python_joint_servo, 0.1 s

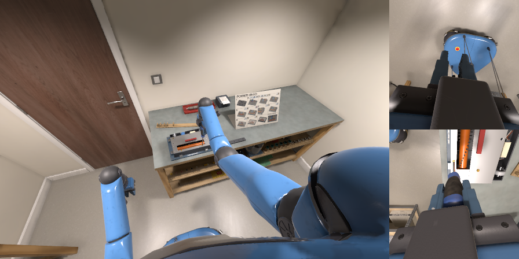R joints 2 41 61 0 -102 -104, 664 -240 1063, 1 0 -100, 98 20 0, 30. L joints 3 -2 114 0 -112 -3, 415 235 1005, 0 0 -100, 0 -100 0, 22. Torso joints 844. Base. Head -16 49. Camera 105 -21 1766, 63 -18 -76, -28 -96 0
right.servo_j([0.041, 0.709, 1.071, -0.004, -1.775, -1.819])
right.gripper.move(0.030)
left.servo_j([0.056, -0.031, 1.985, -0.001, -1.951, -0.058])
left.gripper.move(0.022)
torso.move(0.844)
base.move(0.000, 0.000, 0.000)
head.move(-0.279, 0.856)

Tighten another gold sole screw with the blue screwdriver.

right.servo_j([0.041, 0.710, 1.049, -0.005, -1.753, -1.738])
right.gripper.move(0.000)
